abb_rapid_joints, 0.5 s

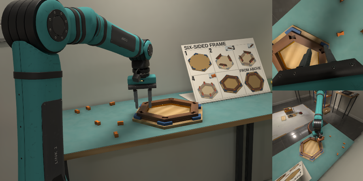R joints 30 3 106 0 71 -24, 587 -311 74, 0 -1 -100, 10 99 -1, 42. Camera -580 -197 455, 96 -7 -26, -9 -99 -6
MoveAbsJ [30.4,2.7,105.8,-0.4,71.1,-24.3], vmax, fine, tool0;
g_MoveTo 41.9;

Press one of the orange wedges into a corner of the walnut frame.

MoveAbsJ [22.5,-1.4,113.4,0.2,68.0,-21.2], vmax, fine, tool0;
